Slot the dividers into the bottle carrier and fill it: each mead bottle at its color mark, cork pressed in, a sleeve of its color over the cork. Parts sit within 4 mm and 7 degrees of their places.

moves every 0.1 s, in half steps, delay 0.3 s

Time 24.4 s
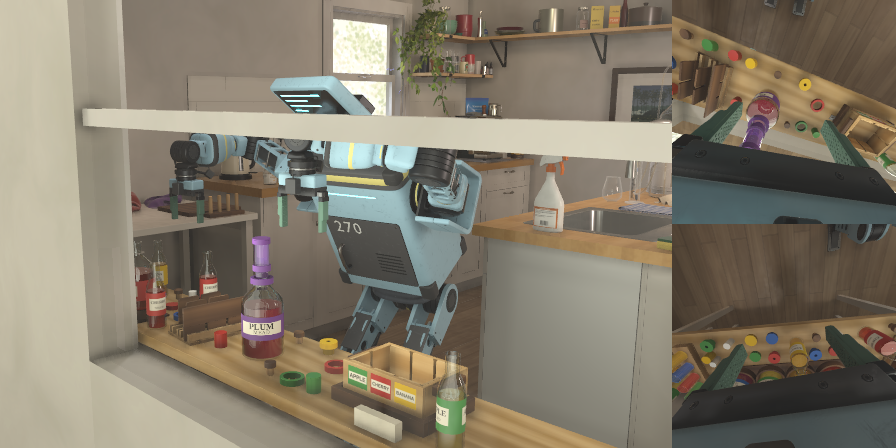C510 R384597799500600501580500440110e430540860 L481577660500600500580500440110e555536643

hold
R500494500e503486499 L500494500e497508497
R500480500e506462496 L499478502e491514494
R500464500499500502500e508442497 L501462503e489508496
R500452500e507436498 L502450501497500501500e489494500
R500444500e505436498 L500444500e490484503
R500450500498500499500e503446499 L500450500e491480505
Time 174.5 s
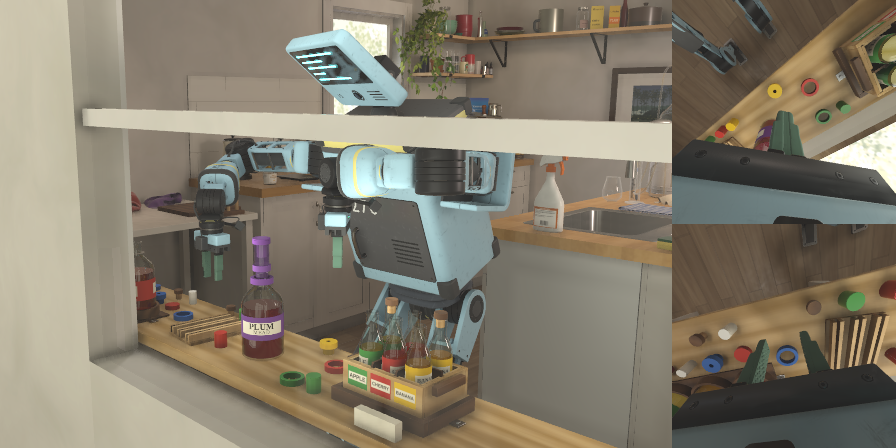C510 R412626732500600500571500429044e425545803 L499596646500600500490500401000e547534586

B500459500
B501459500
B501458501
B500458501
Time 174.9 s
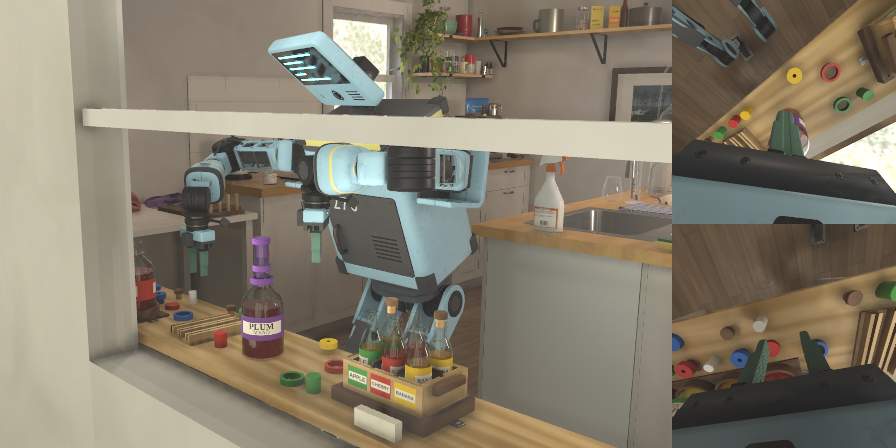C510 R401626743500600500571500429044e416545813 L488596657500600500490500401000e537534595

B500459500
B500460499
B500460500
B500461500
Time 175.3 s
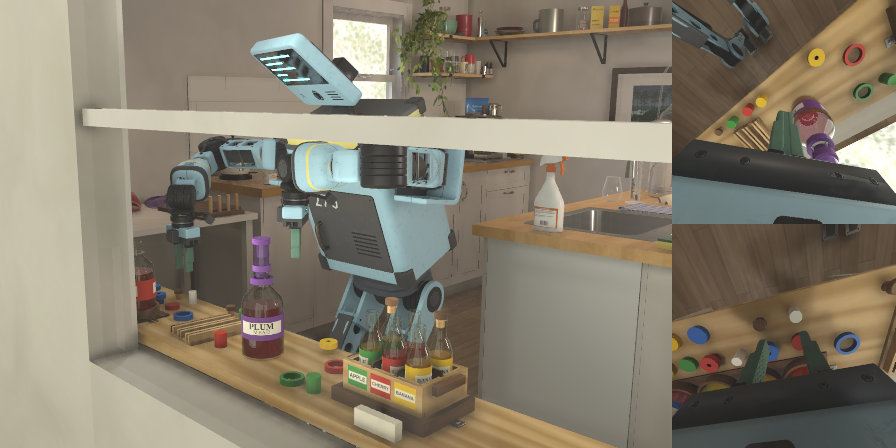C510 R387626757500600500571500429044e400545828 L474596671500600500490500401000e522534611

B500462500
B500462500
B501463500
B501464500
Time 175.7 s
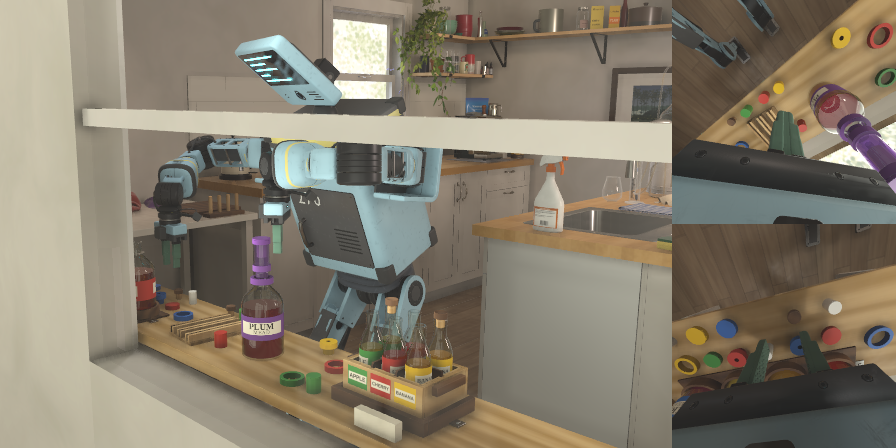C510 R375626769500600500571500429044e388545840 L462596683500600500490500401000e510534623

B500465500
B500466500
B500467500
B500468500
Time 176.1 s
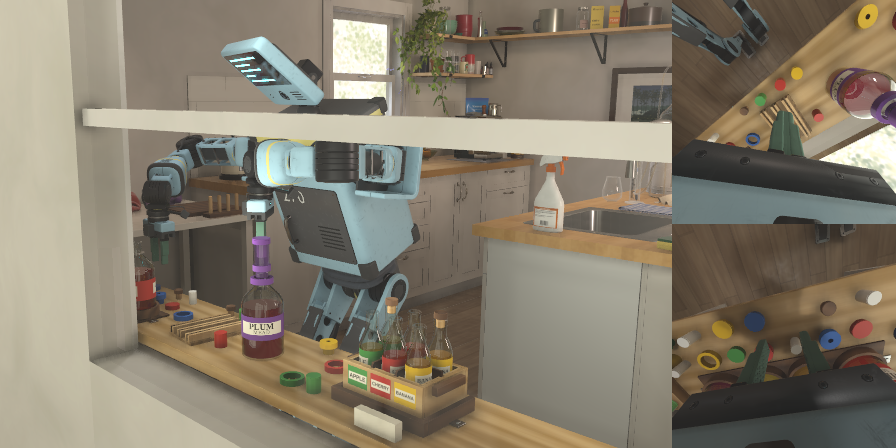C510 R363626780500600500571500429044e376545851 L450596694500600500490500401000e498534634

B500469500
B500471500
B500473500
B500474500
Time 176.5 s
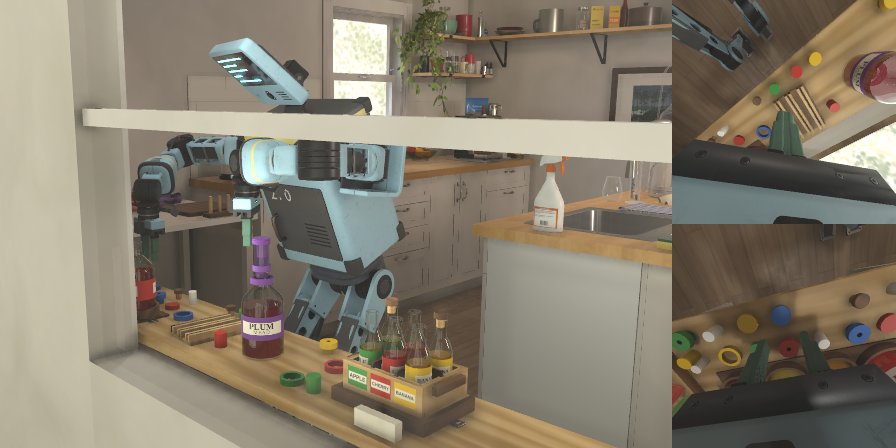C510 R355626789500600500571500429044e369545859 L442596702500600500490500401000e491534641

B500475500
B501477500
B501479500
B500481500
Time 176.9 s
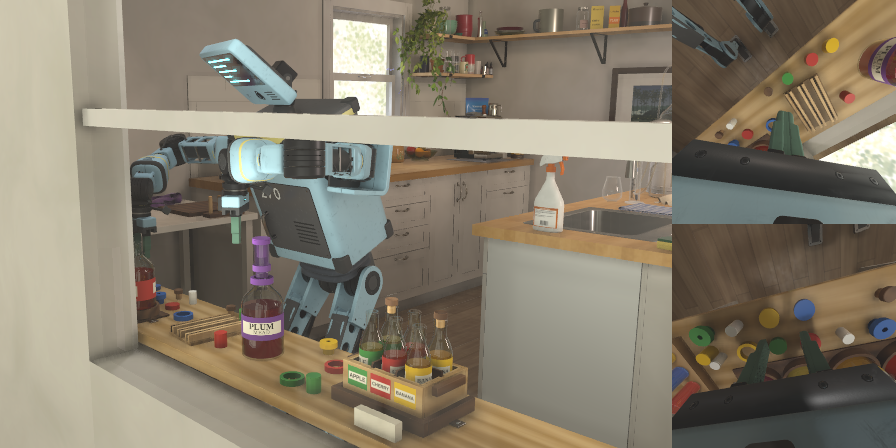C510 R346626798500600500571500429044e358545869 L433596711500600500490500401000e481534652

B500483500
B500485500
B500486500
B500488500
